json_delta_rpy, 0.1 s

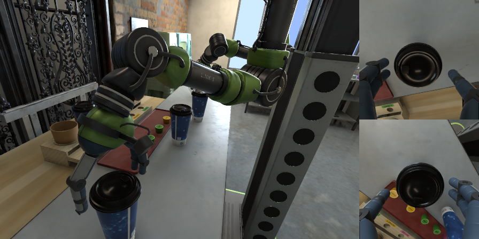R 278 -174 172, 0 0 -100, -81 58 0, 107, tips 0 -63 145, 12 61 146, -12 62 146. L 333 522 173, 0 0 -100, 35 94 0, 107, tips 0 62 145, 12 -62 146, -12 -61 147. Base. Camera 166 746 438, 20 -88 -43, -96 -26 7

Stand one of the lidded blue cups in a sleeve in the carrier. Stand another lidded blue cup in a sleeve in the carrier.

{"right": {"position": {"x": 0.0, "y": -0.3, "z": -5.1}}, "left": {"position": {"x": -0.3, "y": 0.1, "z": -5.1}}}
